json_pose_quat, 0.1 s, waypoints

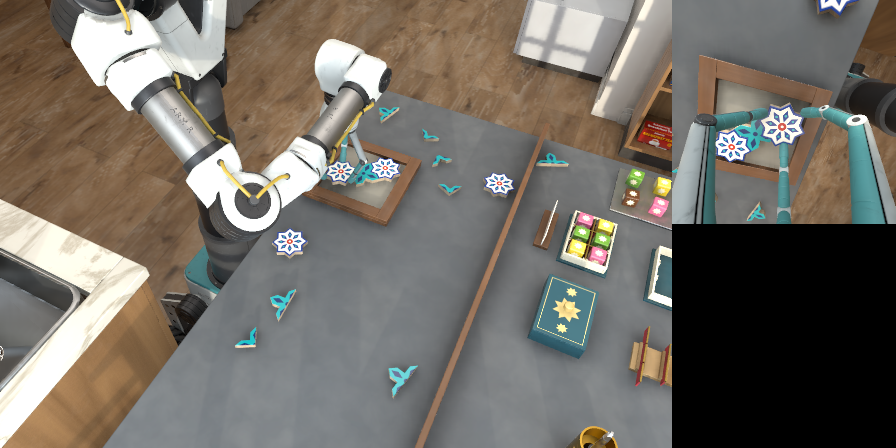R 314 67 52, 1 0 -100, -97 24 -1, 60, tips 0 -34 199, 30 18 199, -35 20 199. Base. Camera 727 -734 967, -29 56 -78, 88 47 0
{"arm": {"position": [0.314, 0.067, 0.052], "rotation": [0.003, -0.617, 0.787, -0.002], "gripper": 0.060, "thumb": [0.000, -0.034, 0.199], "index": [0.030, 0.018, 0.199], "middle": [-0.035, 0.020, 0.199]}, "base": [0.000, 0.000, 0.000]}

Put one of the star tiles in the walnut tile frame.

{"arm": {"position": [0.314, 0.066, 0.047], "rotation": [0.002, -0.617, 0.787, 0.001], "gripper": 0.046, "thumb": [0.000, -0.030, 0.198], "index": [0.023, 0.016, 0.198], "middle": [-0.023, 0.014, 0.198]}}
